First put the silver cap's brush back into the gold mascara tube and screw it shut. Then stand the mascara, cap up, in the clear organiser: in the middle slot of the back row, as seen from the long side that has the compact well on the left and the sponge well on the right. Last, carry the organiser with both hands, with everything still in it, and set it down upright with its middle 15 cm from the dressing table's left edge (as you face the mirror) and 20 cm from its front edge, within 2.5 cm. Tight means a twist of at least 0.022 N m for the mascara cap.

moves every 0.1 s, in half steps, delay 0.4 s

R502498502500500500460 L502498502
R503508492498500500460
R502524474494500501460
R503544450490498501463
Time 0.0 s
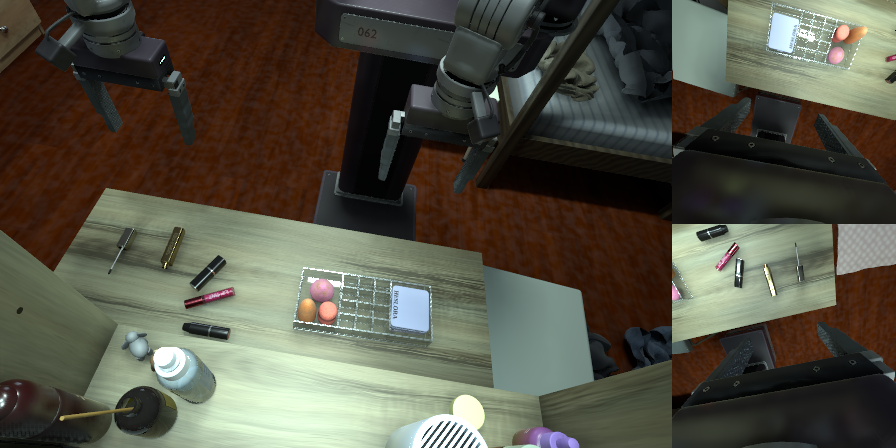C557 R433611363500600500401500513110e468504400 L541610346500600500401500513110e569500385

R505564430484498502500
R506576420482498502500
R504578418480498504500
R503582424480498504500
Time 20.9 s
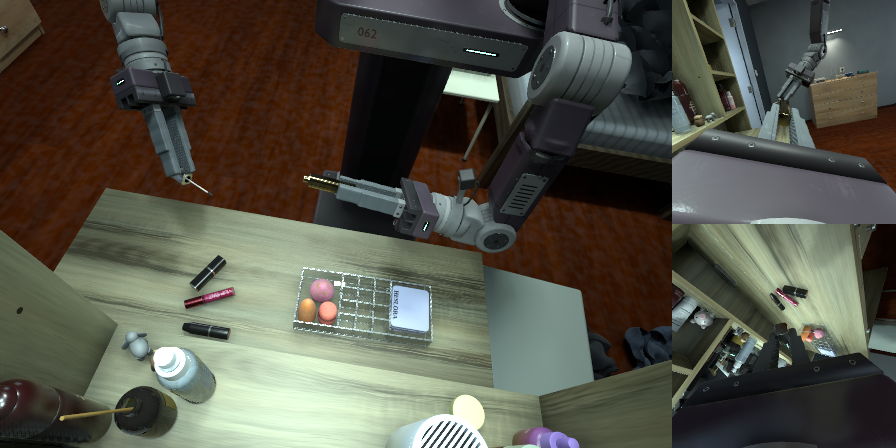C557 R449616349535557426538564567019e448519410 L509615345402486513506542591019e581565357

R552480505478472516500
R552482505476474516500
R556486501481478514500
R558490500487482511500
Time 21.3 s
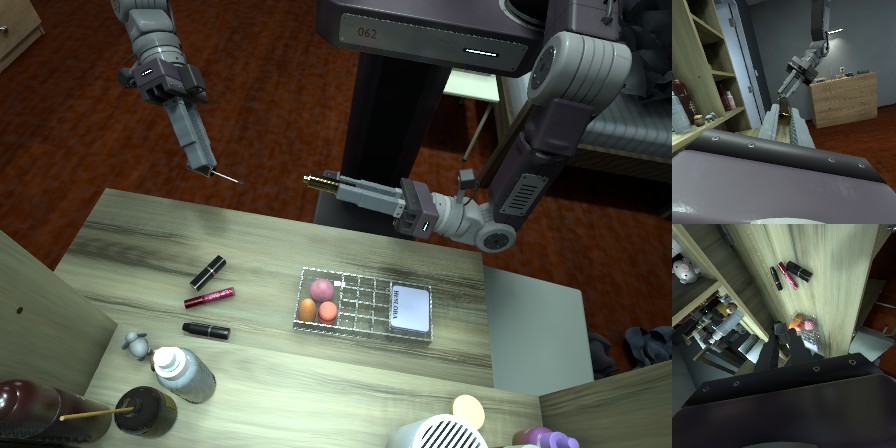C557 R459613349543552427517575564019e449517409 L509615345402486513506542591019e581565357

R550496499493490505500
R538500498
R522502500
hold
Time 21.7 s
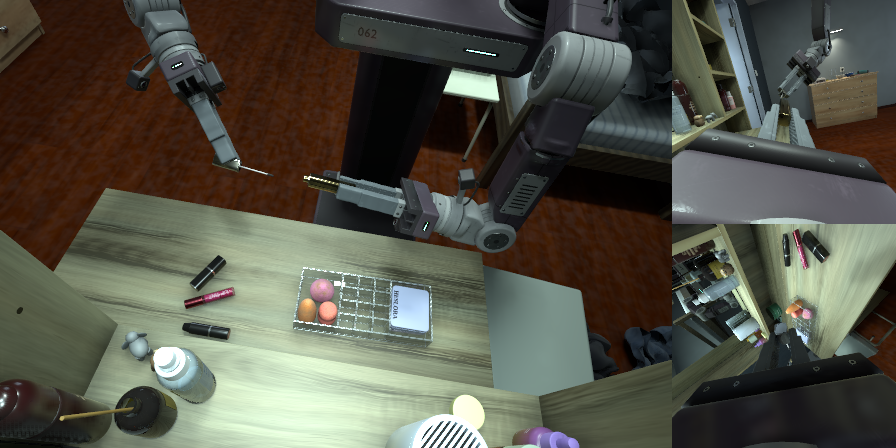C557 R470610349550547428498584553019e451516407 L509615345402486513506542591019e581565357

hold
hold
hold
R506500503
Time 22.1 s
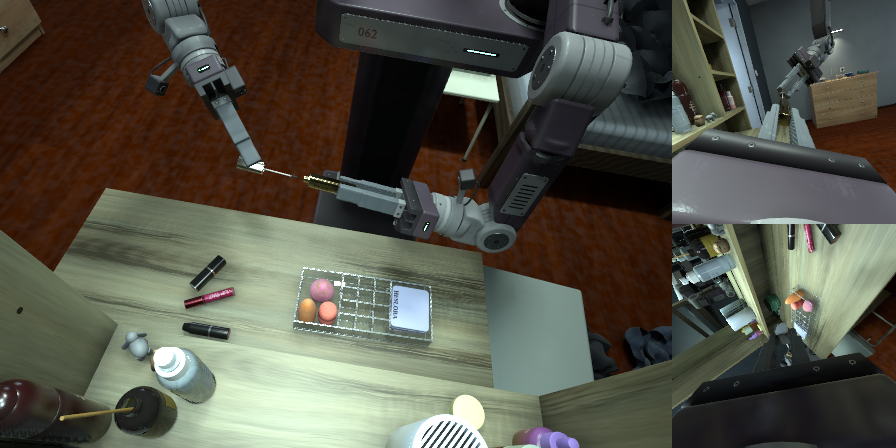C557 R476610349552546428495585552019e452516405 L509615345402486513506542591019e581565357

R512500503
R514500503
R512500501
R512500499
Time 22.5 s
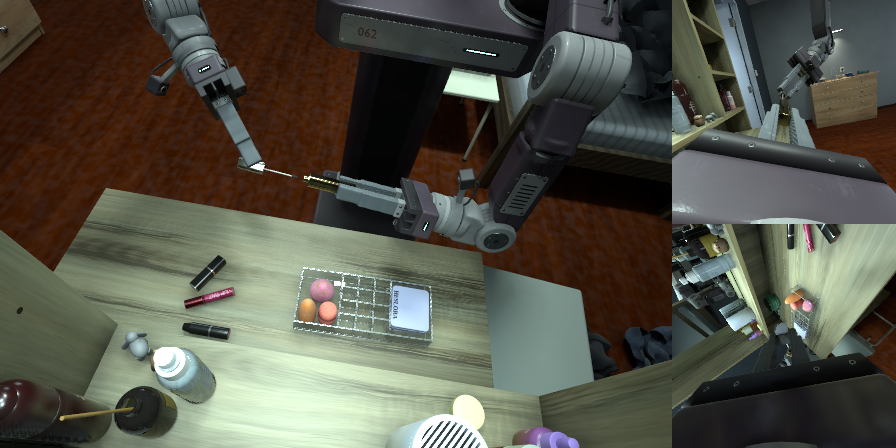C557 R476610349552546428495585552019e452517405 L509615345402486513506542591019e581565357

R512500499
hold
hold
hold
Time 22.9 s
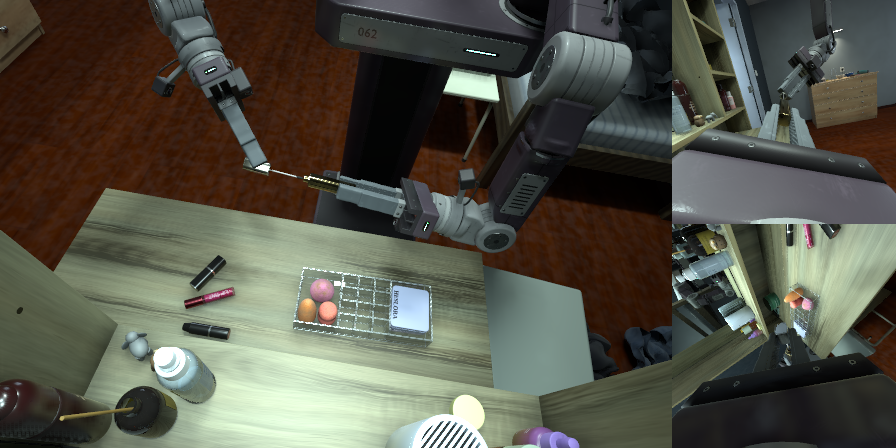C557 R479611349552546428495585552019e453517404 L509615345402486513506542591019e581565357

R514500501
R528502499
R545504496
R553504495
R549504497
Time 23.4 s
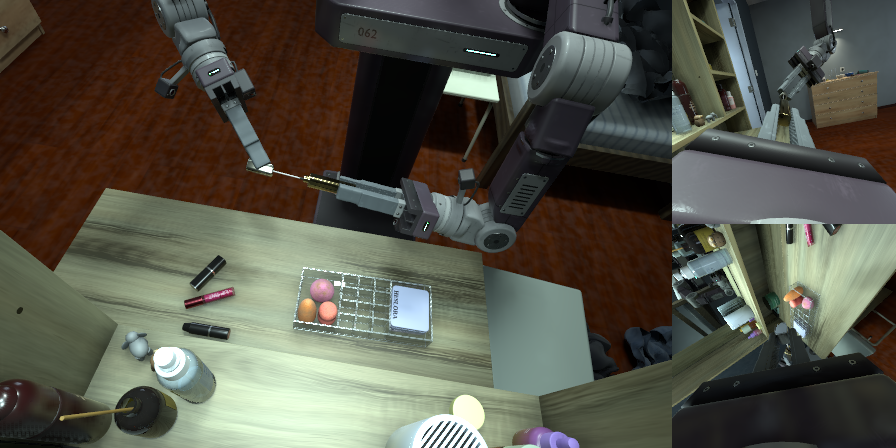C557 R479611349552546428495585552019e453517403 L509615345402486513506542591019e581565357

R536504497
R524502498
R516500500
hold
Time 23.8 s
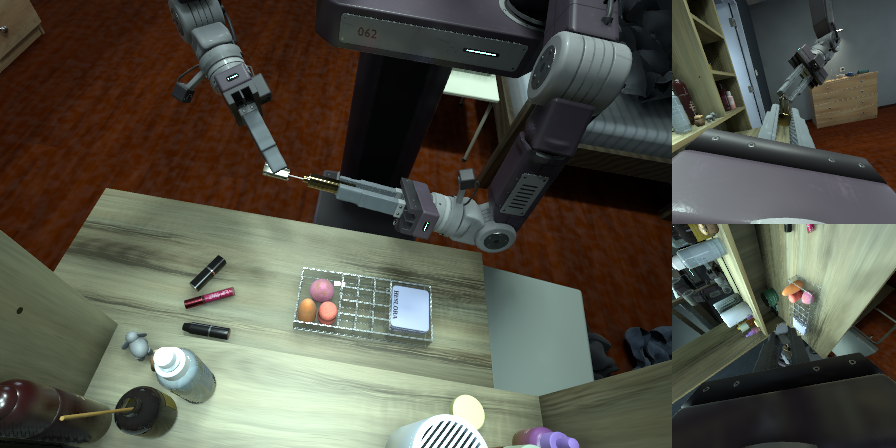C557 R488612348552547428495585552019e456517398 L509615344402486513506542591019e581565357

hold
hold
L496498504455496506507
L496498504411488512500
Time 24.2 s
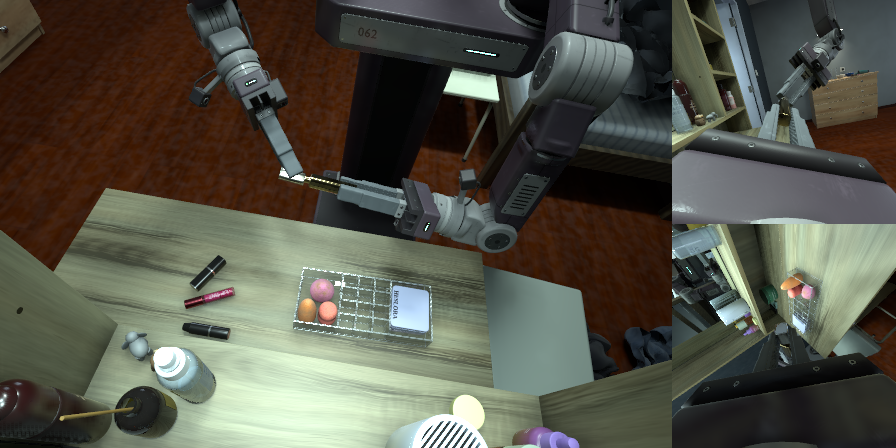C557 R492613347551547428495585552019e458518397 L510615344402486513506542591019e582565357

L495498506390486516500
L495496506388486515500
L496498504388486515500
L496498504394486514500
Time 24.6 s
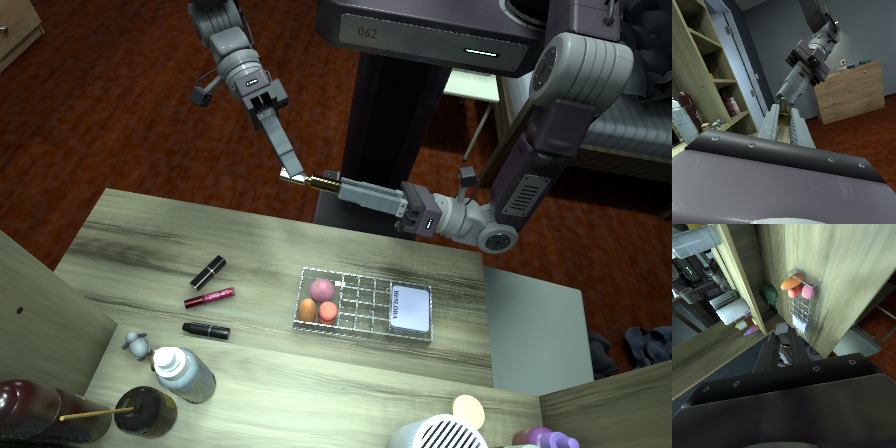C557 R492613347551547428495585552019e458518397 L509615344402486513498574567019e582565357

L496498504433490510500
L498496504474496504500
L498496504
hold
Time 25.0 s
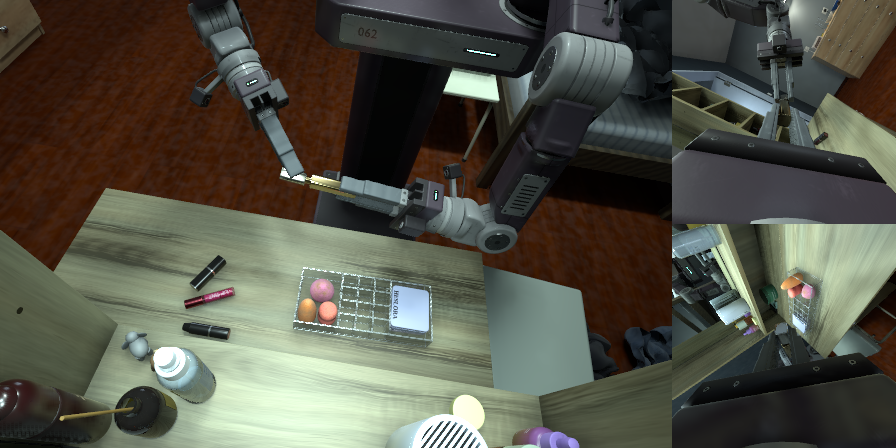C557 R492613347551547428495585552019e458518397 L509615344402486513487599504019e581565357

hold
R506500503510500499500 L498498504457496506500
R506500503518500498500 L498498504414490512500
R508500501522500496500 L498496504396486516500
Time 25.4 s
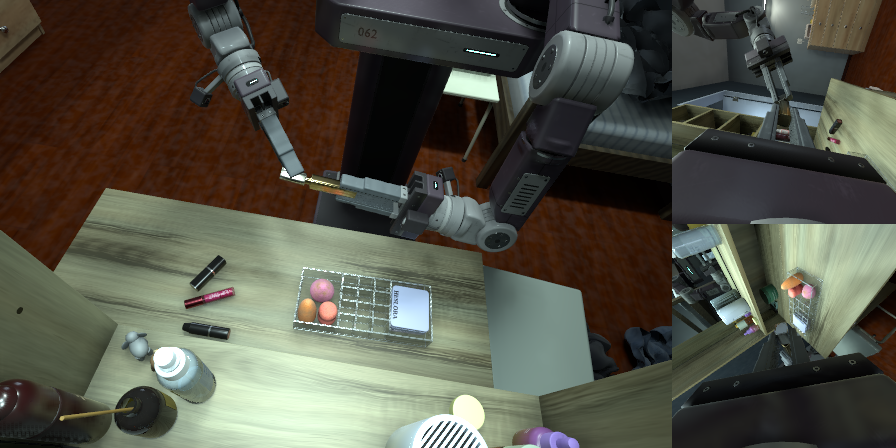C557 R492613347551546428495586552019e458518397 L509615344402487513486599492019e581564357

R508500501524502496500 L498496504394486516500
R506500501524502496500 L496496504394486514500
R506500503524502496500 L496496504394486514500
R504500502524502496500 L496496504394488514500
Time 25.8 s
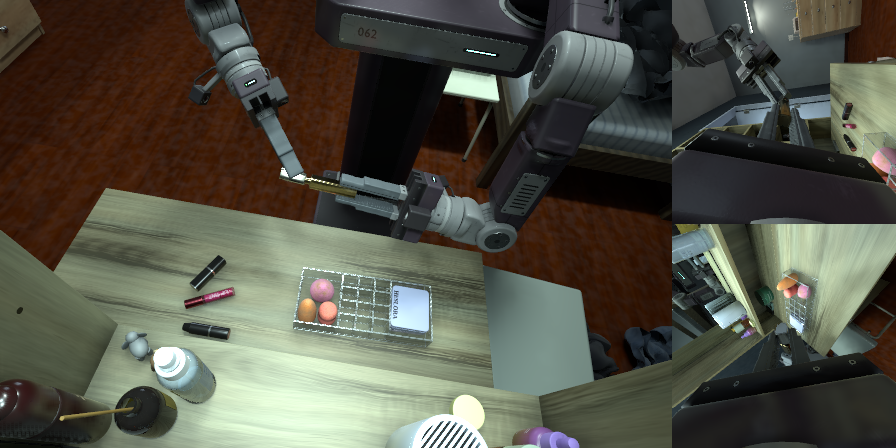C557 R492613347552554434498578562019e461513397 L509615344402487513482577438019e581564357

R506500501524502498500 L498496504394488514500
R506500501524504498500 L498496504394488514500
R506498501524504496500 L498496504394488516500
R504498500522502496500 L496496504394488516500
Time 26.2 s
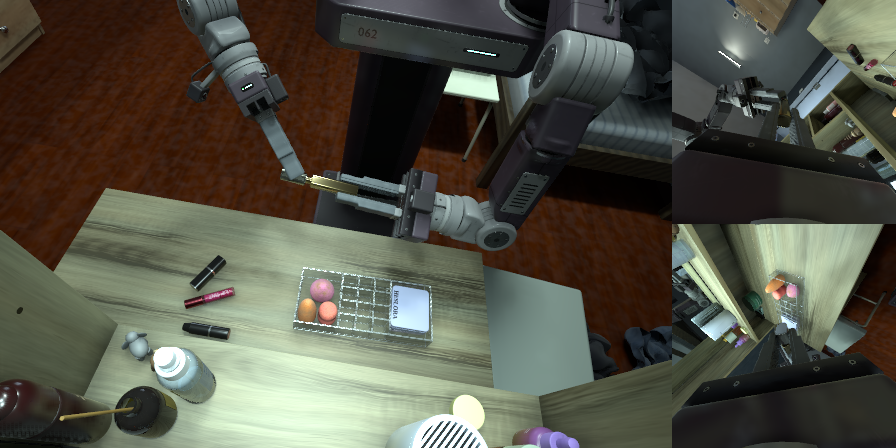C557 R492613347552564443501566575019e466508397 L509615344402487512486511402019e581564357

R504500500522502496500 L496498504394486514500
R504500500524504496500 L498498504394486514500
R506500501524504496500 L498496504394488514500
R506500501522502496500 L498496504394488514500
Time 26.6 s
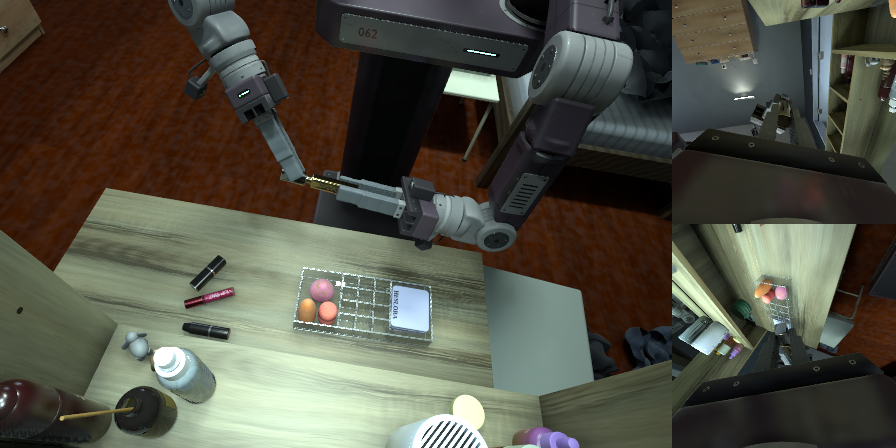C557 R492613347552572453504552585019e471504397 L509615344402486512499439421019e581565357

R506500501522502496500 L498496504394486514500
R504500502524504496500 L496496504394486514500
R504500502524504496500 L496496504394486514500
R506500503524502496500 L496496504394488514500
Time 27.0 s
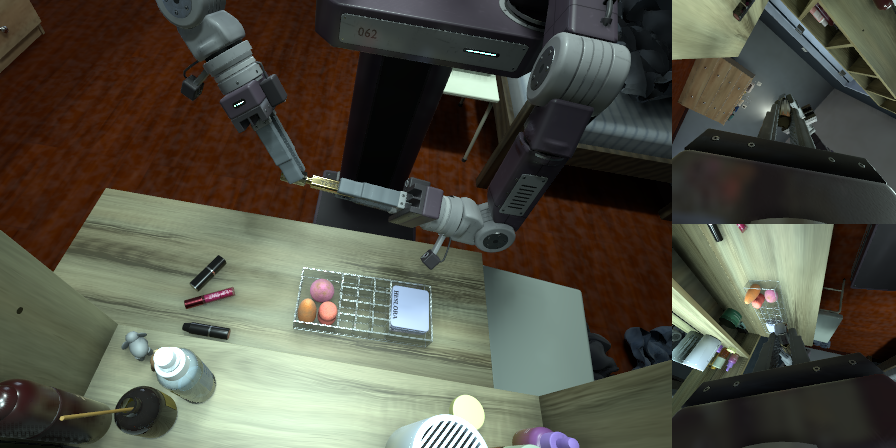C557 R493613347552577464507539592019e474504395 L509615344402486513511404476019e581565357

R506500501524502496500 L498496504394488514500
R506500501522504496500 L498496504394486516500
R506500501522504496500 L496496504394486516500
R506500503524504496500 L495496506394486514500
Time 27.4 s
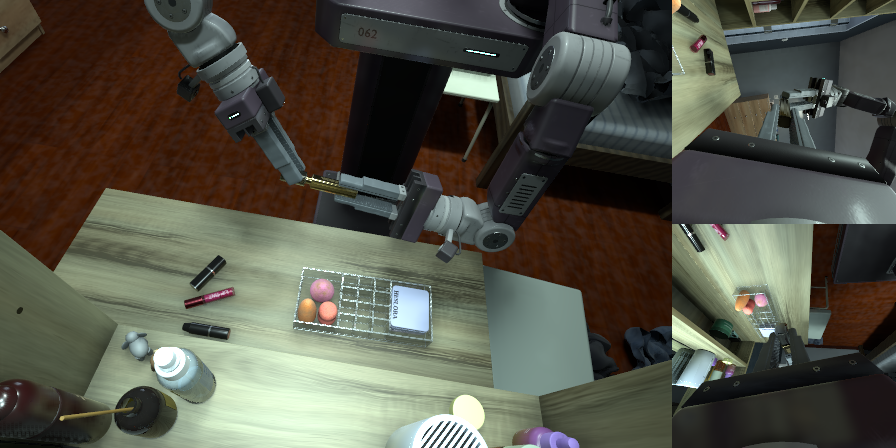C557 R492613347553581476510522597019e475505393 L509615344402486513518415550019e581565357

R506502503522502496500 L495494506400488513500
R500500502514502499500 L500496502437492508500
L500498502476498504500
R502500502
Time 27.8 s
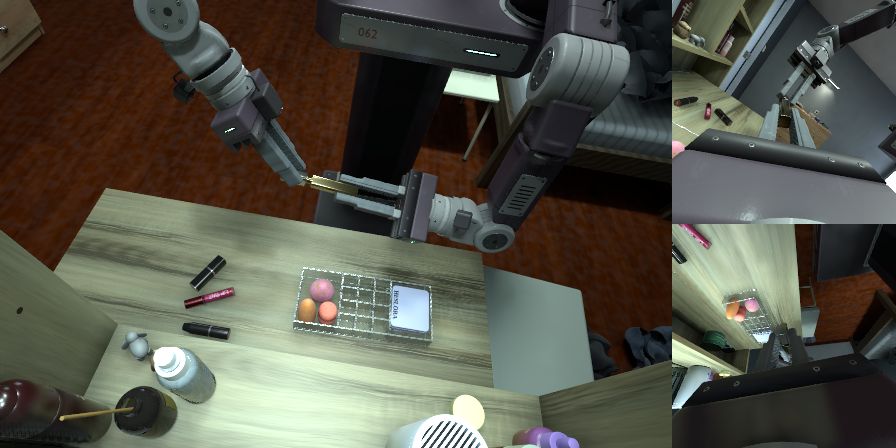C557 R493613347555583491513502599019e476508390 L508615345402486513515485598019e580565357

hold
hold
R502500500516502498500
R502500500531504495500
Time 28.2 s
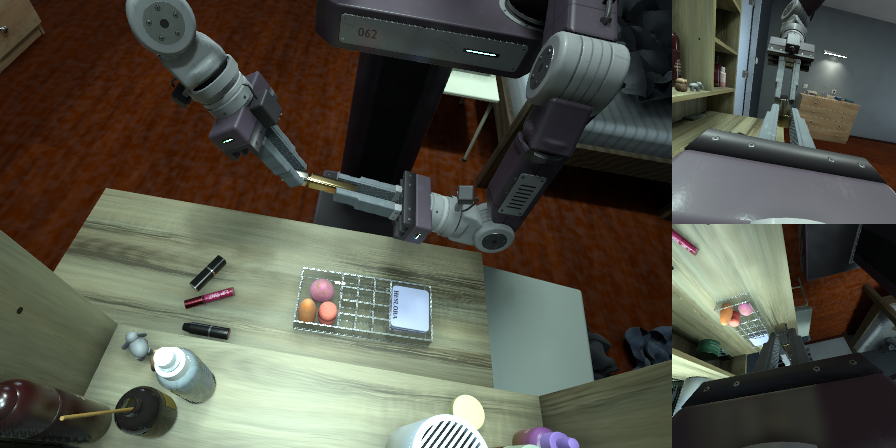C557 R493613347556583494514498599019e476509389 L508615345402486513513504599019e580565357

R502500500537506495500
R502500500539506496500
R504500502539506496500
R504500502535506495500
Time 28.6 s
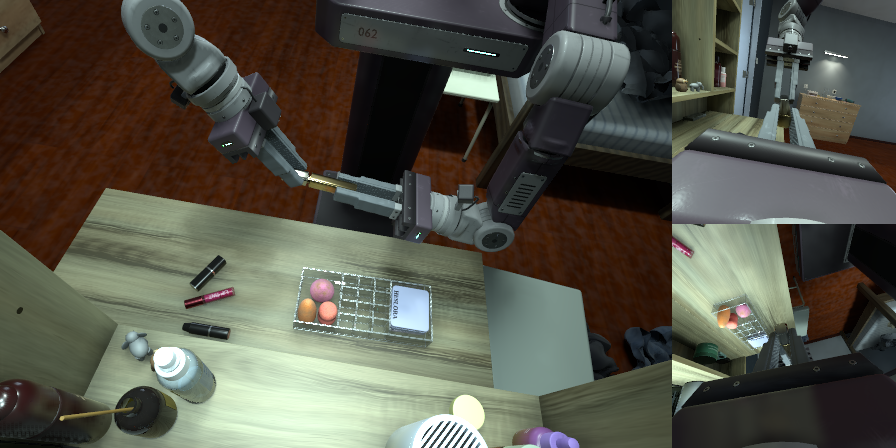C557 R493613347558582505515484597019e476513386 L508615345402487513512504599019e580564357

R502498504522504496500
hold
hold
hold
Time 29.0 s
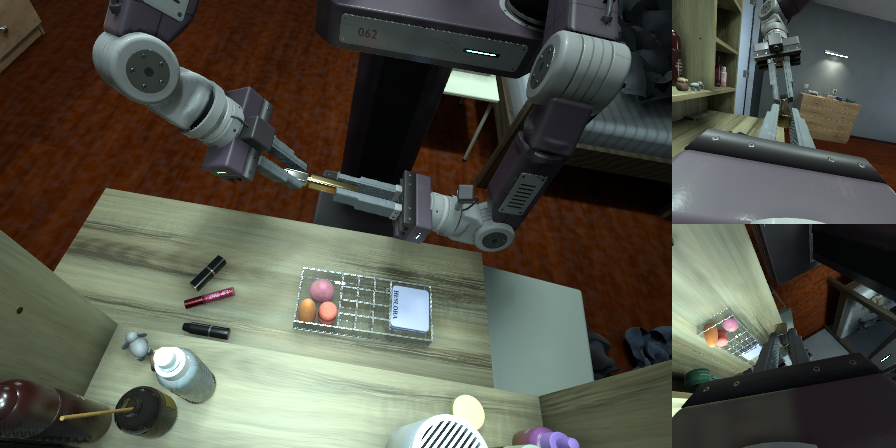C557 R493613347560577522518460590019e475524379 L508615345402487513513504599019e580564357

L502496502
L502496502500500502515
hold
hold
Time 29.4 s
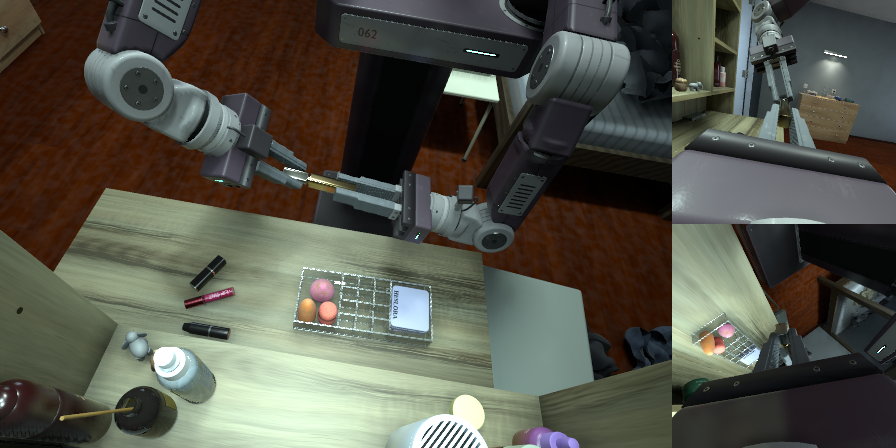C557 R493613347561575524518457588019e475526378 L508615345402487513513504599019e580564357

hold
hold
hold
L502498500522504496500
L502498500563510492500
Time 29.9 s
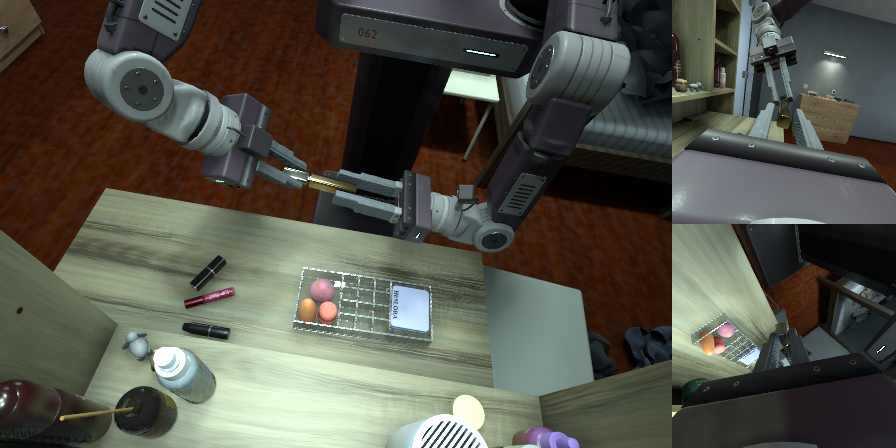C557 R493613347561575524518457588019e475527378 L508615345402486513513504599034e580565357

L502498502594512487500
L502500502604514486500
L500498502606514486500
L500498502606516486500
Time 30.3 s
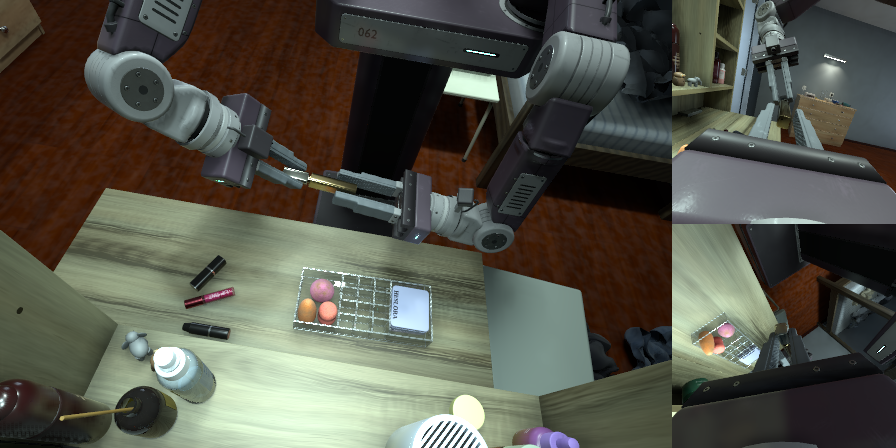C557 R493613347561575524518457588019e475526378 L508615345402486514517474595034e580565357

L502498502606516486500
L502500502606514486500
L502498502606514486500
L502498502606514486500
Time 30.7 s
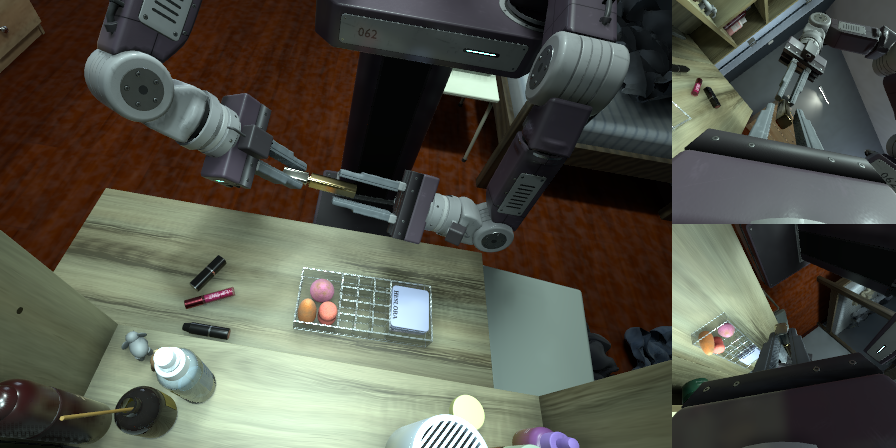C557 R493613347561575524518457588019e475526378 L508615345402486513519414548034e580565357

L502498502604514486500
L502498502604514488500
L502498502606514488500
L502498502606516486500
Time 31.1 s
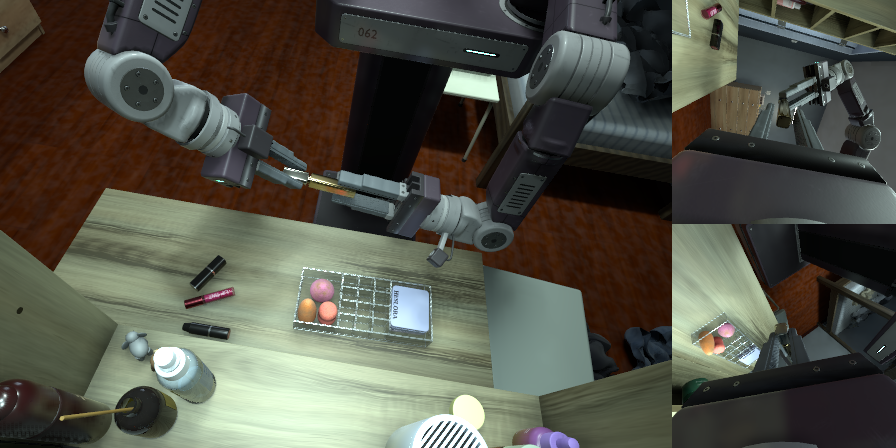C557 R493613347561575524518457588019e475526378 L508615345402486513511402481034e580564357

L502498502606516486500
L502498500606514486500
L502498500606514486500
L502498502604514486500
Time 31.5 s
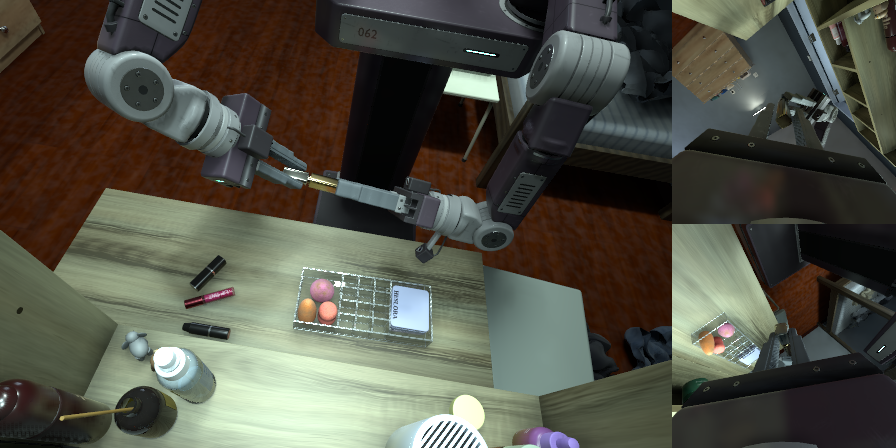C557 R493613347561575524518457588019e475526378 L508615345402486513497443418034e580564357

L502500502604514486500
L500498502606514486500
L500498502606514486500
L502498502606514486500
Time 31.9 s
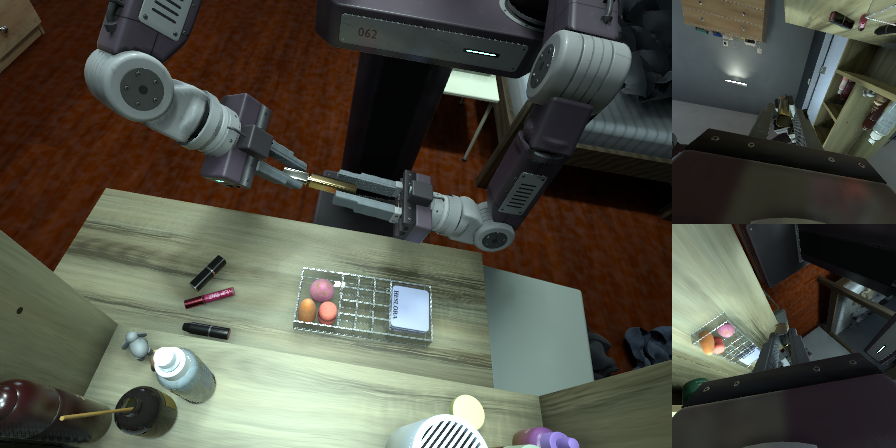C557 R493613347561575524518457588019e475526378 L508615345402487513485516403034e580564357

L502498502604514486500
L502498502604514486500
L502498502581512490500
L502498502543506494500
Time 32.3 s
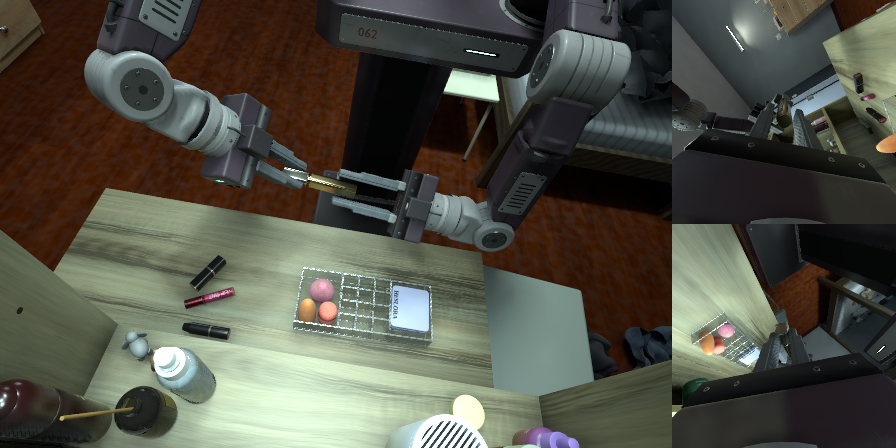C557 R493613347561575524518457588019e475526378 L508615345402487513482581444034e580564357

hold
L502498500500500500500
hold
L502500502498500500497
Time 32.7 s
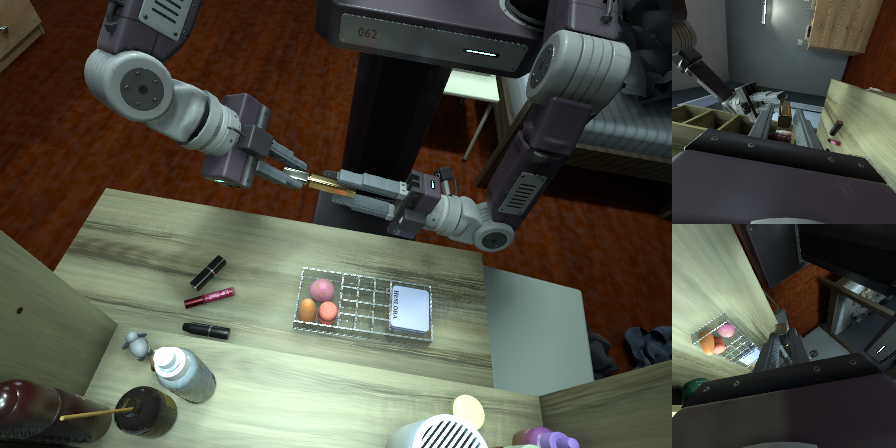C557 R493613347561575524518457588019e475526378 L508615345402487513486599498034e580564357

hold
L502498502500500500497
hold
L502498502500500502497
